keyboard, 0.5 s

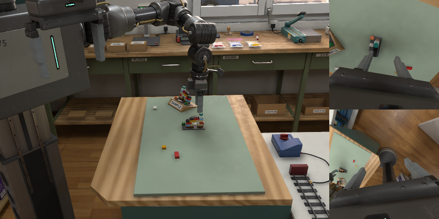R -179 182 557, 0 100 0, -70 0 -72, 110. L 117 552 1087, 0 100 -1, 1 -1 -100, 60. Base. Camera 1545, -2 46 89, 100 3 0

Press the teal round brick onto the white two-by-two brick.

L> a41 r1 s94
